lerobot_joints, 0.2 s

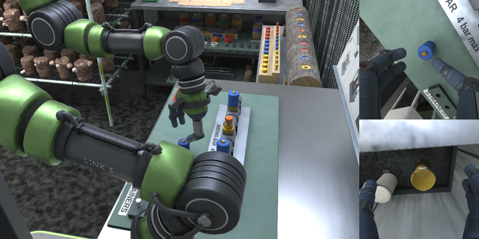R joints 5 45 32 -3 -116 -5, 624 -271 88, 0 0 -100, 100 0 0, 126, tips 0 -75 146, 12 74 147, -12 74 147. L joints -12 20 76 11 -79 145, 573 125 92, -24 25 -94, 65 -67 -35, 38, tips 0 28 145, 12 -27 147, -12 -27 147. Torso joints 829. Base. Camera 728 -549 617, -20 79 -58, 98 21 -4
{"right_j1.pos": 4.6, "right_j2.pos": 44.6, "right_j3.pos": 31.6, "right_j4.pos": -3.3, "right_j5.pos": -116.1, "right_j6.pos": -5.0, "right_grip.pos": 100, "right_thumb_x.pos": 0.0, "right_thumb_y.pos": -74.9, "right_thumb_z.pos": 145.6, "right_index_x.pos": 11.5, "right_index_y.pos": 73.6, "right_index_z.pos": 146.7, "right_middle_x.pos": -11.5, "right_middle_y.pos": 73.6, "right_middle_z.pos": 146.7, "left_j1.pos": -11.7, "left_j2.pos": 19.9, "left_j3.pos": 75.8, "left_j4.pos": 11.0, "left_j5.pos": -79.2, "left_j6.pos": 145.4, "left_grip.pos": 30, "left_thumb_x.pos": 0.0, "left_thumb_y.pos": 28.0, "left_thumb_z.pos": 145.3, "left_index_x.pos": 11.5, "left_index_y.pos": -27.1, "left_index_z.pos": 146.9, "left_middle_x.pos": -11.5, "left_middle_y.pos": -27.0, "left_middle_z.pos": 146.8, "t1.pos": 829.4, "forward.pos": 0.0, "left.pos": 0.0, "turn_left.pos": 0.0}

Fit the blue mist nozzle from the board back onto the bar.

{"right_j1.pos": 4.7, "right_j2.pos": 44.6, "right_j3.pos": 31.7, "right_j4.pos": -3.3, "right_j5.pos": -116.1, "right_j6.pos": -5.0, "right_grip.pos": 100, "right_thumb_x.pos": 0.0, "right_thumb_y.pos": -74.8, "right_thumb_z.pos": 145.6, "right_index_x.pos": 11.5, "right_index_y.pos": 73.6, "right_index_z.pos": 146.8, "right_middle_x.pos": -11.5, "right_middle_y.pos": 73.6, "right_middle_z.pos": 146.8, "left_j1.pos": -11.8, "left_j2.pos": 19.7, "left_j3.pos": 74.4, "left_j4.pos": 11.2, "left_j5.pos": -77.6, "left_j6.pos": 145.1, "left_grip.pos": 30, "left_thumb_x.pos": 0.0, "left_thumb_y.pos": 28.1, "left_thumb_z.pos": 145.3, "left_index_x.pos": 11.5, "left_index_y.pos": -27.3, "left_index_z.pos": 146.8, "left_middle_x.pos": -11.5, "left_middle_y.pos": -27.1, "left_middle_z.pos": 146.8, "t1.pos": 829.4, "forward.pos": 0.0, "left.pos": 0.0, "turn_left.pos": 0.0}
